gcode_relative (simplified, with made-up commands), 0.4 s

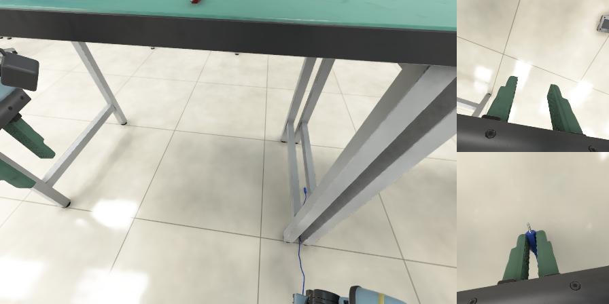R 312 -258 64, 0 0 -100, 27 96 0, 11. L 473 281 692, 1 0 -100, -100 0 -1, 40. Base. Head 0 51. Camera 313 0 920, 63 0 -78, 0 -100 0

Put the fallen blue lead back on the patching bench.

T1 G91 G1 X0.4 Y2.9 Z70.3 A0.0 B0.0 C0.0 S0.3
